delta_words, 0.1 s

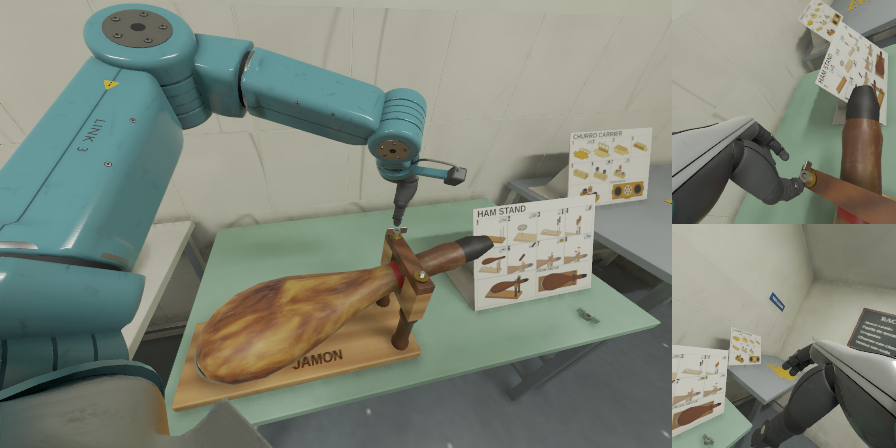R 590 231 119, 25 77 59, 72 -56 42, 90, tips 15 -6 124, 21 99 125, 4 99 125. L 134 276 397, 0 100 -1, -40 -1 -91, 18, tips 16 -24 124, 15 -71 126, 7 -44 74. Base. Head 33 37. Camera 616, 0 60 80, 100 0 0

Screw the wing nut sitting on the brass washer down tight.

R right 0t500500500i500500500m500500500 L down 10 open 1t500500500i500500500m500500500 B500500500
